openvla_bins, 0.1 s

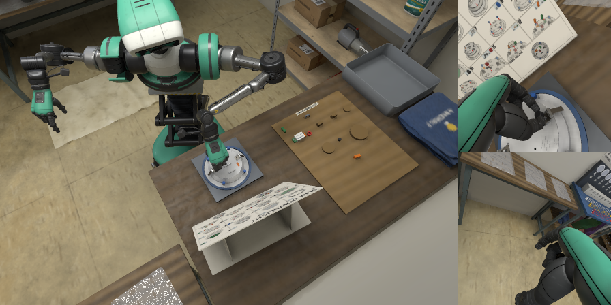R -664 -126 1085, 3 50 87, 2 87 -50, 55, tips 15 -1 125, 15 94 125, 6 43 74, -10 40 66, -22 39 60. L -57 57 1116, 2 51 86, -38 -79 47, 2, tips 16 -36 124, 16 -60 125, 6 -45 64, -10 -42 57, -21 -42 52. Base. Camera 1870, -3 -50 -87

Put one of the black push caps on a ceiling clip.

128 128 128 128 128 128 145 128 128 128 128 128 128 128 128 128 128 128 128 128 128 128 128 128 129 128 127 128 0 128 128 128 128 128 128 128 128 128 128 128 128 128 128 128 128 128 128
